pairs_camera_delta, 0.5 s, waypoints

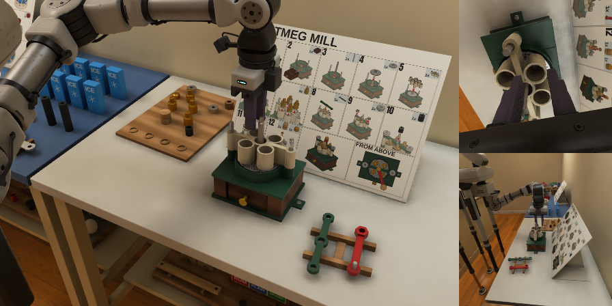R 50 -68 894, 1 80 60, 48 -53 70, 30. Base. Camera 645, -1 -80 -60

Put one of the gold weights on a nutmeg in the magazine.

position x=-57 y=-45 z=+64 rotation rx=+0.1 ry=-0.1 rz=+0.0 | base forward=+0 left=+0 turn_left=+0.0
